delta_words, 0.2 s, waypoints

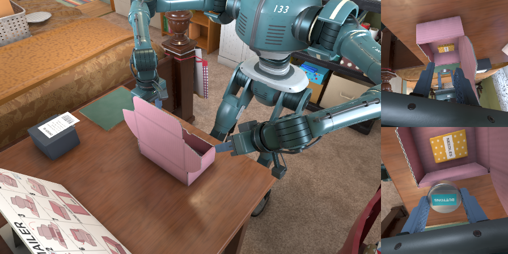R -127 611 719, 0 100 3, -64 2 -77, 52. L 95 534 499, -54 71 46, -81 -27 -52, 33. Base. Camera 724, 0 68 73, 100 0 0

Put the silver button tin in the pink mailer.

R right 44 down 3 near 48 tipnear 1 cw 1 close 3 L left 1 down 1 tipaway 0 B500500500
